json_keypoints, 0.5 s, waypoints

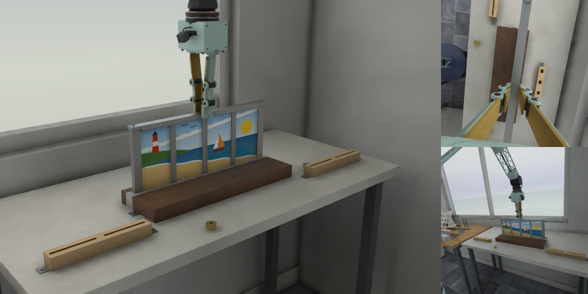R 887 9 229, 0 0 -100, 100 0 0, 22. Base. Camera -198 885 567, 72 -62 -31, -65 -76 1
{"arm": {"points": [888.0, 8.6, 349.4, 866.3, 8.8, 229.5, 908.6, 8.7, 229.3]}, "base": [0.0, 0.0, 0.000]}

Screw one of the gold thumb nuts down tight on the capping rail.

{"arm": {"points": [887.6, 8.8, 350.4, 857.3, 8.9, 230.6, 916.9, 8.8, 230.3]}, "base": [0.1, 0.0, 0.000]}
